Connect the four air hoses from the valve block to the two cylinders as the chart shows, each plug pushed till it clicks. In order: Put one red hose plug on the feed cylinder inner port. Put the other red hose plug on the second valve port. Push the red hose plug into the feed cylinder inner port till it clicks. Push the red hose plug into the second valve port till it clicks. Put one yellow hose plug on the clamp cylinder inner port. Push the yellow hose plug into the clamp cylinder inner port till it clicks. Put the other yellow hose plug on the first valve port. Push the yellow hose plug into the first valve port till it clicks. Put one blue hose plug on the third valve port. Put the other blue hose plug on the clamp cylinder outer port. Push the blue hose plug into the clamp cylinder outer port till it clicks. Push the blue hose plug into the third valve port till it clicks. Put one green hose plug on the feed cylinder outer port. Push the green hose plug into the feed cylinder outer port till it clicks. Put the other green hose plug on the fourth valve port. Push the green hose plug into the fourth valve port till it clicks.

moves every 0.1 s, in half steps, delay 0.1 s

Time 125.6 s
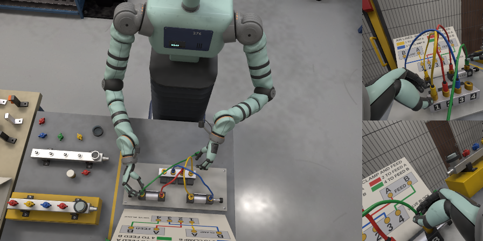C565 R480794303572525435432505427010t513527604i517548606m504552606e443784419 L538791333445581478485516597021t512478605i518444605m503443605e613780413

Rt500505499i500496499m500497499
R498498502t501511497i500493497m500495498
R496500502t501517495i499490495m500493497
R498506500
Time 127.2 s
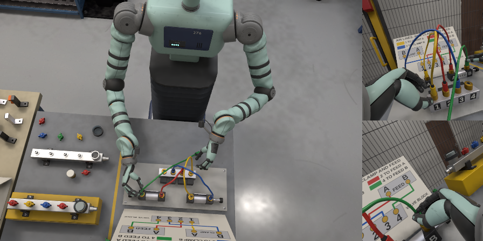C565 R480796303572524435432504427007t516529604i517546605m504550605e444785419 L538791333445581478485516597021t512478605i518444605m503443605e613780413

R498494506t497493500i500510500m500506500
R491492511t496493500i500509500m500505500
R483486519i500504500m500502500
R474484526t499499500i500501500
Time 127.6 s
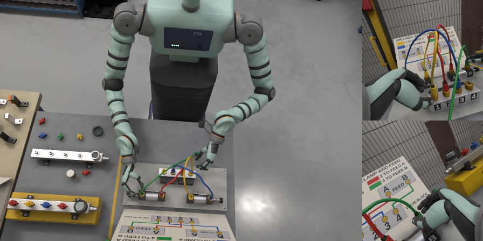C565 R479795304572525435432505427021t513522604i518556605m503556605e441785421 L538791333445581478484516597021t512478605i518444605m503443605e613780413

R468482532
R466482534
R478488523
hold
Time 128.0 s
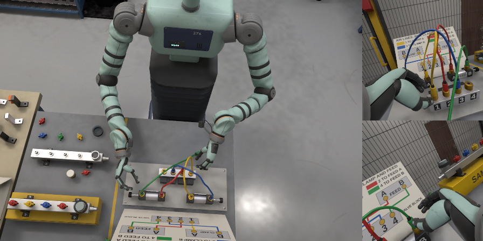C565 R472792310572525435432505427022t512522604i517557605m503556605e434785426 L538791333445581478485517597021t512478605i518444605m503443605e613780413

hold
hold
R507496511497496510500t501497500i500503500m500503500 L502494502
R513496519495492520500 L502490502
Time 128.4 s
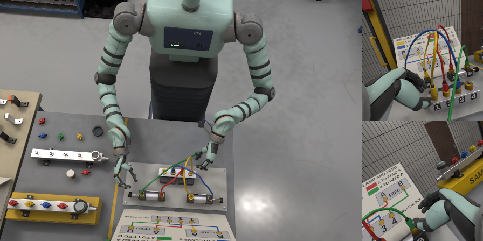C565 R472792311572525435432504427022t512522604i517557605m503556605e433785427 L538791333445581478485516597021t512478605i518444605m503443605e613779413

R516498525494488526500e474490504 L502486502
R518498527494486530500 L504486502
R520498527494486530500 L504486500
R520498527494486530500 L504486500
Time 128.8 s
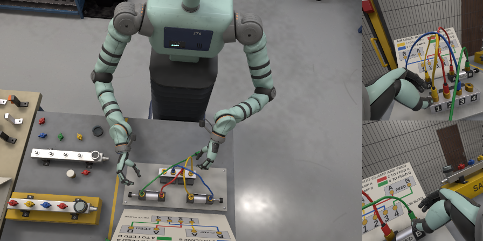C565 R475793316571537440440487421027t513519604i518559605m503559605e428783429 L538789333445581478485517597021t512478605i518444605m503443605e614779412

R522498530494484532500 L506486502
R524496530494484532500 L506484502
R524496530494486532500 L504482500
R526498528494486532500 L504482500
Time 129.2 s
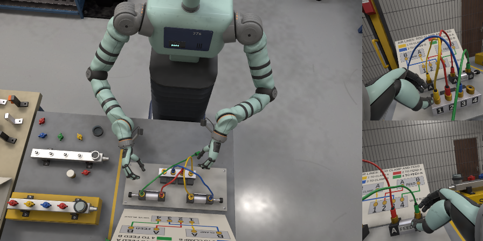C565 R480793322566551445454470416028t513519604i518559605m503559605e424780430 L539786333445581478484517597021t512478605i518444605m503443605e614778411

R528500528496486532500 L506482500
R528498528496486532500 L506480500
R530496528494484532500e481480487 L506480500
R532496528494484532500e483480485 L506480502
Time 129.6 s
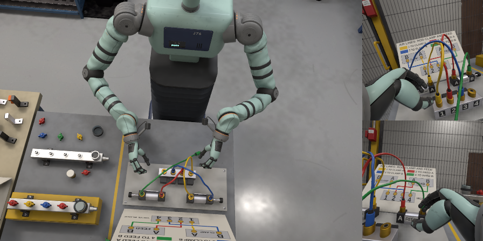C565 R486794329557564449472457414028t513519604i518559605m503559605e420777428 L541783332445581478484516597021t512478605i518444605m503443605e615776410

R534498528494486532500e489482483 L506480502
R536498529494486532500 L506480500
R538498529494486532500 L506480500
R540498529494486532500 L506482500
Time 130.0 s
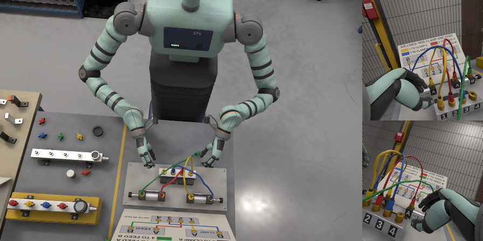C565 R493794335545574451493448415028t513519604i518559605m503559605e419774425 L542779332446581478484517597021t512478605i518444605m503443605e616775409

R544500529496486532500 L506482500
R548500529496484532500 L504482502
R550498528494484532500 L504482502
R554498528494486532500e523494464 L504482500
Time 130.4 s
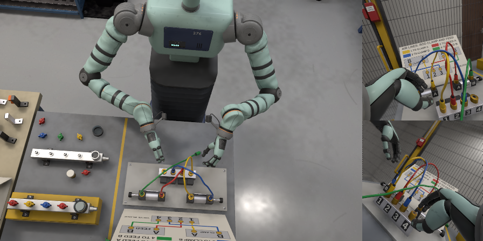C565 R502795341532581451516445418028t513519604i518559605m503559605e422773419 L543775332445581478485516597021t512478605i518444605m503443605e617774407

R558498528494486532500 L504484500
R560498528494486532500 L504486502
R562500528496486532500 L504486502e507488492
R562500528496486532500 L504486500
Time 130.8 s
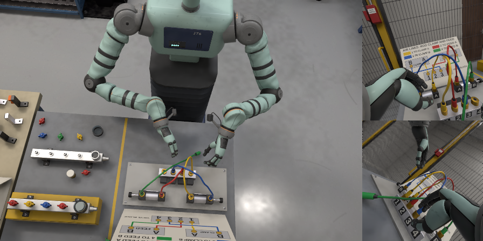C565 R515796347516585449538447424028t513519604i518559605m503559605e430774412 L544772332445581478484516597021t512478605i518444605m503443605e618772406

R562500528494486532500 L504486502
R562500528494486532500e557500466 L504488502
R562500528496486530500e559498466 L502488502
R560502526496486530500e562500472 L502488502
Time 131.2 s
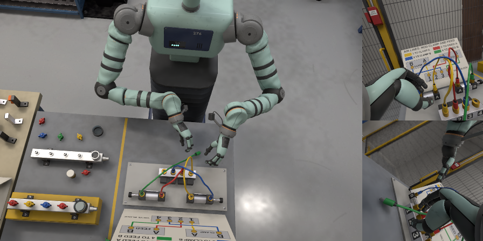C565 R528796353501584446557455431028t513519604i518559605m503559605e443775405 L545770332445581478484516597021t512478605i518444605m503443605e619771405

R557510522494486530500e560498478 L502488502
R549518516494488526500e553496484 L502488502
R530530506497492516500e533498490 L500490502
R510536497499496508500e514498495 L500492502
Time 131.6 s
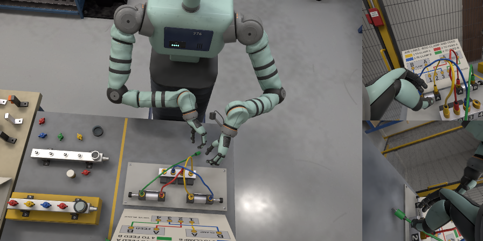C565 R540800356489581442572466439028t513519604i518559605m503559605e454774402 L545768332445581478484516597021t512478605i518444605m503443605e619770405

R500522496
R498504498
L498496502
hold
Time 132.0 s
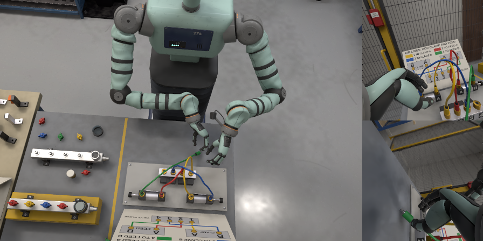C565 R540805355488580442573468440028t513519604i518559605m503559605e454774402 L545768331445581478485516597021t512478605i518444605m503443605e619769405

hold
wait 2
R498496504
hold
hold
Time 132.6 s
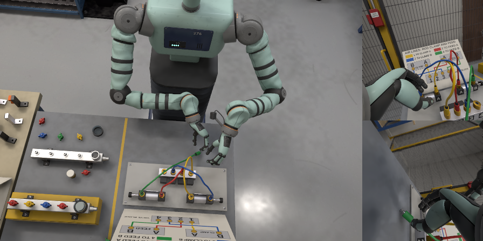C565 R540804356488580442573468440028t513519604i518559605m503559605e454774402 L546768331445581478485516597021t512478605i518444605m503443605e619769405

hold
R498510494
R497524486
R497528486
R499526486500500498500
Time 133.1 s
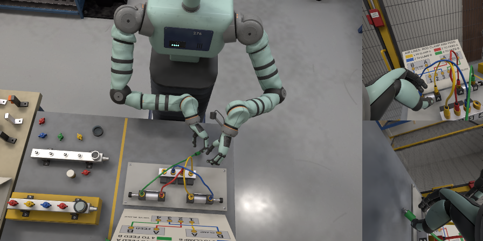C565 R540808353488580442573468440028t513519604i518559605m503559605e455774402 L546768331445581478484516597021t512478605i518444605m503443605e619769405

R499520488
R498514494
R498506498
hold
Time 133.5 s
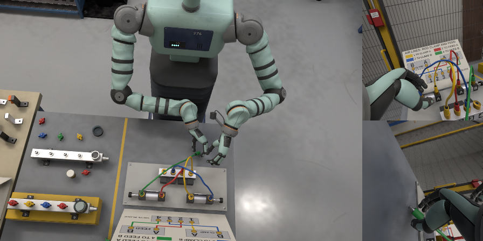C565 R540813351488581442573467440028t513519604i518559605m503559605e455775402 L546768331445581478485516597021t512478605i518444605m503443605e619769405

hold
hold
Rt500504500i500496500m500495500
hold
Ri500496500
